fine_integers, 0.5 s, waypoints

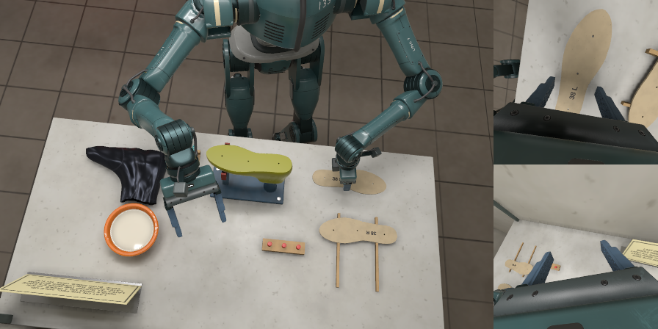R 626 -328 400, 70 12 -71, 17 -98 0, 90. L 453 144 37, 5 20 -98, 98 -19 1, 76. Base. Camera 865 -302 1346, -35 10 -93, 17 98 4
62605,-32772,39979,-28335,-2504,-11720,9014,45311,14377,3736,-23235,-19141,-2545,7634,0,0,0

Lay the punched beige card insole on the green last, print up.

62604,-32773,39983,-28335,-2504,-11721,9014,45246,14407,1067,-23165,-19235,-2359,7634,-13,23,0
